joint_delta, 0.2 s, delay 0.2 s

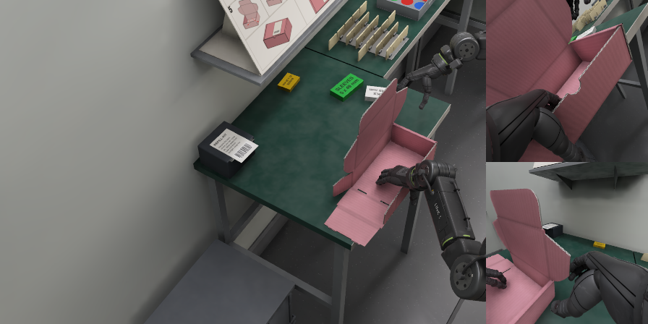R joints 25 45 -39 95 74 -42 20, 522 -150 920, -12 61 -79, 98 21 1, 44, tips 12 11 105, 18 68 105, 3 67 105, -11 68 102, -23 70 92. L joints 12 25 -49 105 2 -61 38, 440 61 812, 4 -1 -100, -95 30 -4, 81, tips 13 11 103, 18 -89 104, 3 -89 105, -10 -90 102, -24 -88 86. Torso joints 811. Base. Camera 70 1132 2234, 42 -50 -76, -82 -57 -8

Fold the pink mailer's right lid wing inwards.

R465479460690093395712499t500501500i500499500m500499500r500499500l500500500 L507496497483523492491491t500499500i500500500m501511502r500500500l500500500 B500500500
